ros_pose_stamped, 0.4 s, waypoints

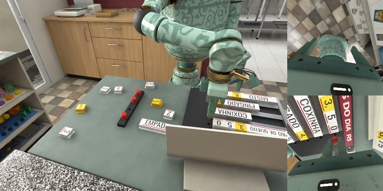R 578 -348 932, 0 0 -100, 72 -70 0, 18. L 345 44 734, 0 0 -100, 0 -100 0, 110. Base. Camera 880 -706 1312, -75 31 -58, 42 91 -6
right_pose: {position: {x: 0.5777, y: -0.3476, z: 0.9321}, orientation: {x: 0.922, y: 0.388, z: 0.000, w: 0.001}}
right_gripper: {position: 0.0178}
left_pose: {position: {x: 0.3453, y: 0.0441, z: 0.7335}, orientation: {x: -1.000, y: 0.000, z: 0.000, w: 0.000}}
left_gripper: {position: 0.1100}
base: {forward: 0.0000, left: 0.0000, turn_left: 0.000}

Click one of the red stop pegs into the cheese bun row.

right_pose: {position: {x: 0.5787, y: -0.3475, z: 0.9180}, orientation: {x: 0.922, y: 0.388, z: 0.002, w: 0.002}}
right_gripper: {position: 0.0000}
base: {forward: 0.0000, left: 0.0001, turn_left: 0.000}
